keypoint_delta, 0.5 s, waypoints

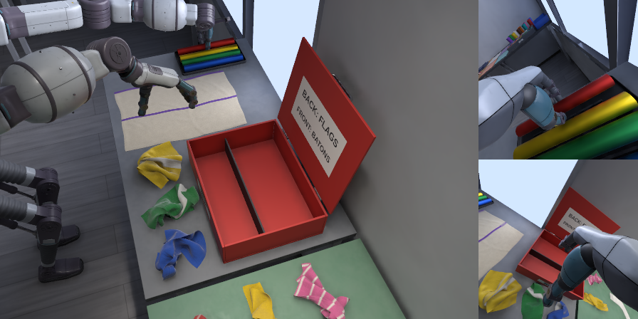R -213 850 882, 0 100 0, 95 0 32, 119, tips 21 -14 152, 30 130 154, 6 130 155. L -162 1221 1689, 0 100 -2, 32 -1 -95, 28, tips 21 -32 153, 30 -80 155, 6 -81 155. Base. Camera 1254, 0 78 63, 100 0 0

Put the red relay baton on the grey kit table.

R500500500 L500467500495501516505501486t501489498i500508498m500505498 B500500500
